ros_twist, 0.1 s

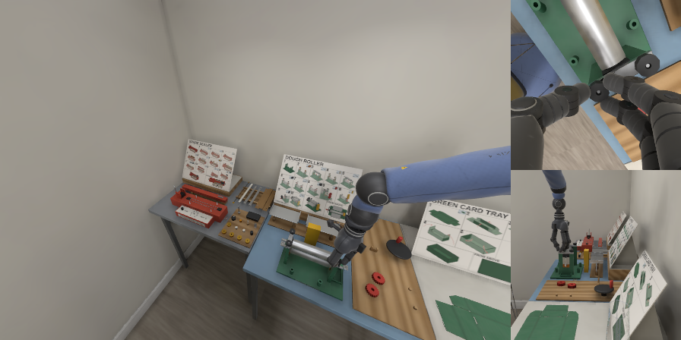R 585 -110 175, 0 0 -100, 83 -55 0, 12, tips 0 -18 176, 15 18 177, -15 17 177. Base. Camera 138 32 828, 75 35 -56, 42 -91 0

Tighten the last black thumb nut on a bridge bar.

twist: {linear: {x: 0.000, y: 0.000, z: 0.000}, angular: {x: 0.00, y: 0.01, z: -1.40}}
gripper: {position: 0.000}
thumb: {thumb_x: 0.000, thumb_y: 0.000, thumb_z: 0.000}
index: {index_x: 0.000, index_y: 0.000, index_z: 0.000}
middle: {middle_x: 0.000, middle_y: 0.000, middle_z: 0.000}
cmd_vel: {linear: {x: 0.000, y: 0.000}, angular: {z: 0.00}}
